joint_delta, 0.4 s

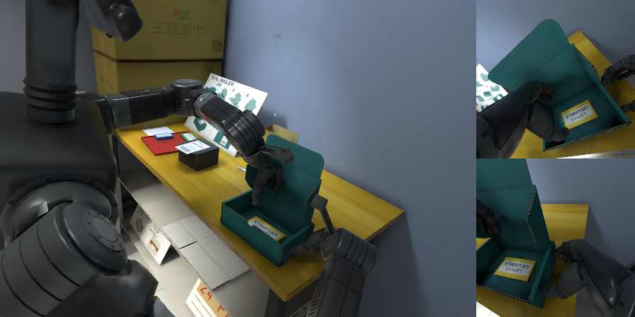R joints 48 35 -34 98 70 -62 35, 549 -85 49, -20 65 -73, 97 24 -5, 64, tips 15 8 124, 21 86 125, 4 86 125, -12 87 121, -27 90 109. L joints 103 20 -89 109 59 -104 108, 500 39 133, 1 0 -100, -92 -39 0, 70, tips 15 -5 124, 21 -89 126, 4 -89 125, -12 -89 122, -27 -90 109. Torso joints 180. Base. Camera 93 -500 549, 45 78 -43, 88 -46 10

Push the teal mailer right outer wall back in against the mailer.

R501500500500499500501500t500500500i500500500m500500500r500501500 L696557422541698505602499t500500500i500500500m500501501r500500500l500499500 B500500500
